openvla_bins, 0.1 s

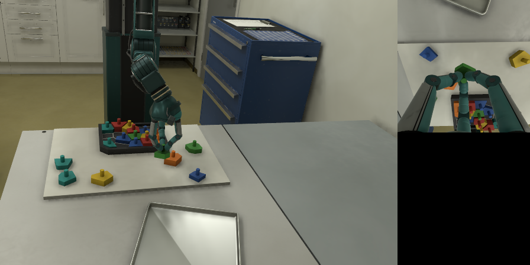R -110 40 1134, -9 91 39, -96 -18 21, 7, tips 0 -12 151, 10 6 152, -11 6 151. Base. Camera 691, 10 -88 -46

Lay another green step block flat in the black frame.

127 126 132 122 99 115 0 128 128 127 128 128 128 128 128 128 128 128 128
